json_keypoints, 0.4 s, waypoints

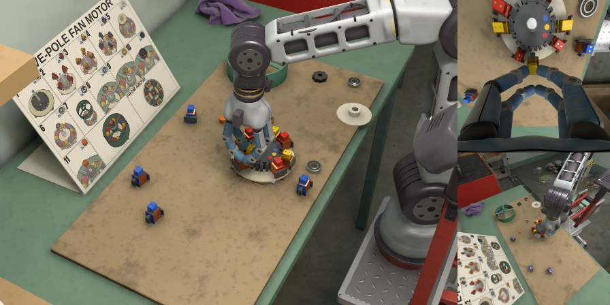R 660 190 114, 0 4 -100, -100 0 0, 9, tips 18 -13 146, 18 12 147, -18 8 144, -18 -4 144. Base. Camera 240 1013 1005, 35 -63 -70, -88 -48 -1
{"arm": {"points": [660.6, 185.6, 234.1, 674.7, 190.4, 114.2, 645.8, 190.4, 114.2], "thumb": [18.4, -13.2, 146.5], "index": [18.4, 11.6, 146.7], "middle": [-18.4, 8.1, 144.1], "ring": [-18.4, -3.6, 144.0]}, "base": [0.0, 0.0, 0.000]}

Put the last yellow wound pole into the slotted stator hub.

{"arm": {"points": [661.5, 184.6, 225.1, 671.1, 188.7, 105.2, 651.1, 188.7, 105.2], "thumb": [18.4, -3.0, 142.4], "index": [18.4, -3.3, 140.5], "middle": [-18.4, 0.1, 140.8], "ring": [-18.4, 4.5, 140.2]}, "base": [0.1, -0.2, 0.000]}
